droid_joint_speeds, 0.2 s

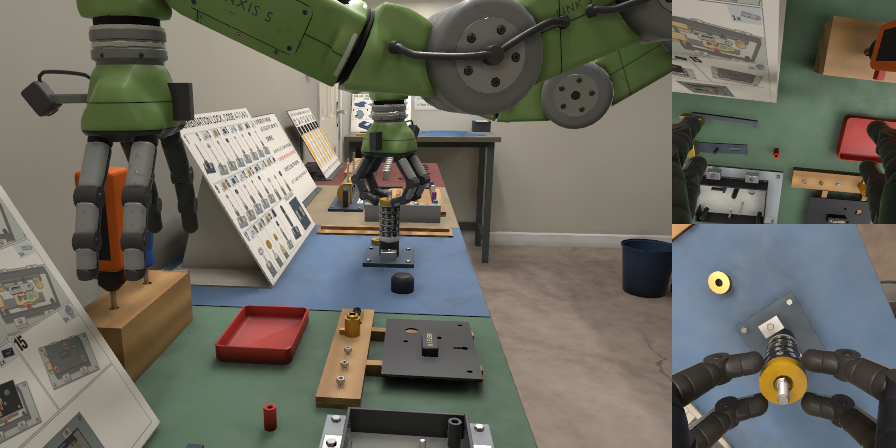R joints -10 -32 76 64 124 140 -43, 428 -145 102, -2 -3 -100, -100 3 1, 26, tips 18 -21 130, 18 20 131, -18 20 131, -18 -20 131. L joints 42 -35 92 59 114 155 -165, 344 435 178, 0 0 -100, 54 -84 0, 126, tips 18 74 147, 18 -74 147, -18 -74 147, -18 74 147. Torso joints 796. Base. Camera -80 744 306, 56 -80 -23, -82 -58 -1

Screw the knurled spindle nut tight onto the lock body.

[0.00, -0.01, 0.03, -0.01, -0.02, 0.03, -0.02, 0.80, 0.000, 0.010, 0.003, 0.000, -0.012, 0.000, 0.000, -0.011, 0.000, 0.000, 0.012, 0.000, 0.00, 0.00, 0.00, 0.00, 0.00, 0.00, 0.00, 0.00, 0.000, 0.000, 0.000, 0.000, 0.000, 0.000, 0.000, 0.000, 0.000, 0.000, 0.000, 0.000, 0.000, 0.000, 0.000, 0.00]
